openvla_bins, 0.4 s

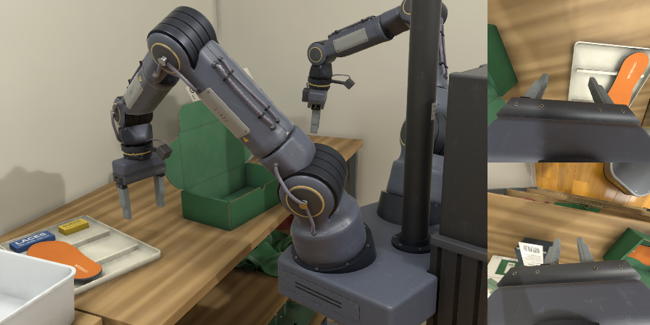R 213 -108 1719, -5 92 39, -22 37 -90, 33. L -225 101 1292, 5 95 31, -70 25 -67, 80. Base. Camera 578, -4 -95 -30

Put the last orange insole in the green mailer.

128 128 128 128 128 128 76 66 152 95 128 136 131 186 128 128 128
